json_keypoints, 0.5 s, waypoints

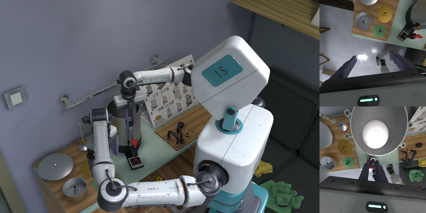R 555 -51 247, 0 -1 -100, -61 -79 1, 20. L 478 240 291, 0 0 -100, 0 -100 0, 128. Base. Camera -160 923 1384, 37 -66 -65, -86 -51 1
{"right": {"points": [555.5, -49.9, 366.9, 567.4, -34.6, 246.8, 542.8, -66.6, 247.1]}, "left": {"points": [478.0, 240.2, 410.9, 478.1, 166.1, 291.0, 478.1, 314.1, 290.9]}, "base": [0.0, 0.0, 0.000]}

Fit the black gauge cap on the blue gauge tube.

{"right": {"points": [556.8, -51.7, 361.0, 565.3, -40.6, 240.9, 547.2, -64.2, 241.1]}, "left": {"points": [478.0, 240.0, 411.0, 478.1, 166.0, 291.0, 478.0, 314.0, 291.0]}}
